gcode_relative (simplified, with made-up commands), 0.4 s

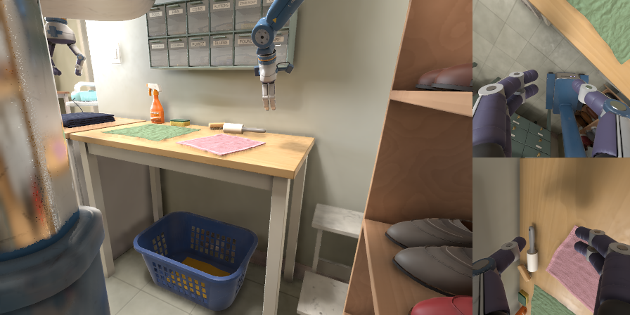R 516 -496 975, 41 -30 -86, -80 34 -50, 70, tips 0 -45 146, 12 41 147, -12 41 147. L 658 225 1058, 0 0 -100, 0 -100 0, 48, tips 0 39 146, 12 -26 147, -12 -26 147. Camera -317 -176 1019, 93 -22 -29, -22 -98 2

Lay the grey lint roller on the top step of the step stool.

T1 G91 G1 X23.1 Y11.5 Z-3.4 A-13.5 B8.6 C18.6 S68.3
T1 M100 (thumb) 0.0 1.1 0.0
T1 M100 (index) 0.0 -0.5 0.0
T1 M100 (middle) 0.0 -0.5 0.0
T2 G91 G1 X0.0 Y0.0 Z0.0 A0.0 B0.0 C0.0 S30.9
T2 M100 (thumb) 0.0 -9.9 -1.9
T2 M100 (index) 0.0 10.3 -2.0
T2 M100 (middle) 0.0 10.3 -2.0
